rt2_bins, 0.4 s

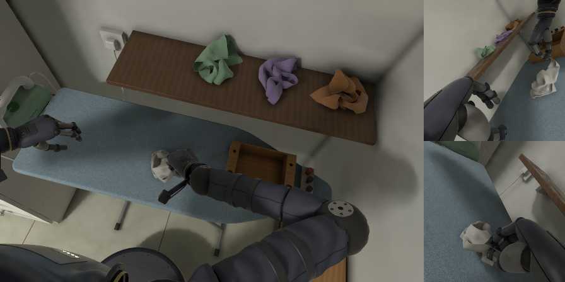R 433 -130 993, 6 6 -100, 70 70 8, 0, tips 17 48 123, 25 57 124, 6 47 124, -10 43 56, -22 42 51. L 412 181 1083, 30 -30 -91, -64 64 -42, 36, tips 15 -21 124, 24 -72 125, 6 -73 125, -10 -40 66, -22 -39 59. Base. Camera 120 -253 1833, 47 5 -88, 22 -97 7

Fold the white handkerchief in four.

0 136 145 170 132 122 128 255 128 128 128 128 128 128 128 128 128 128 128 128 128 128 128 128 128 128 128 128 128 159 128 128 128 128 128 128 128 128 128 128 128 128 128 128 128 128 128 128
